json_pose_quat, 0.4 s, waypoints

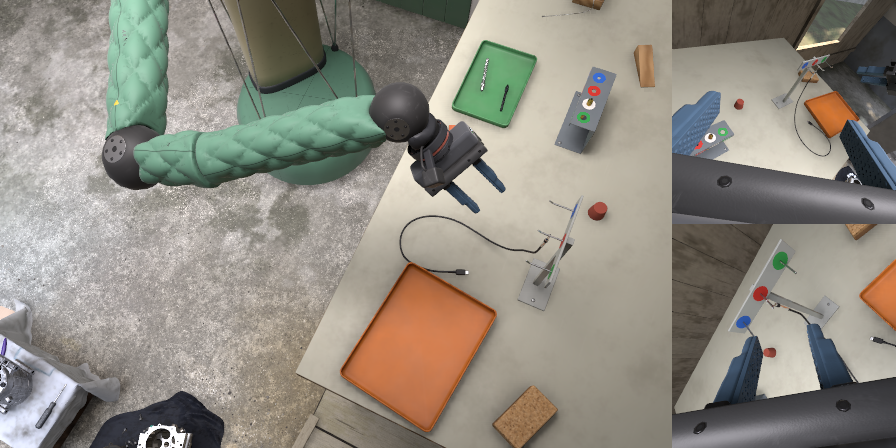R 934 20 332, 63 42 -65, 6 -87 -50, 42. L 642 367 437, 88 -27 -38, -19 -96 23, 110. Camera 1214 -307 1230, -36 9 -93, 45 89 -9
{"right": {"position": [0.934, 0.020, 0.332], "rotation": [0.253, -0.907, 0.058, -0.333], "gripper": 0.042}, "left": {"position": [0.642, 0.367, 0.437], "rotation": [0.148, 0.831, -0.019, 0.536], "gripper": 0.110}}

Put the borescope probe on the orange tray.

{"right": {"position": [0.969, 0.059, 0.301], "rotation": [0.168, -0.911, -0.158, -0.341], "gripper": 0.039}, "left": {"rotation": [0.148, 0.831, -0.020, 0.536]}}
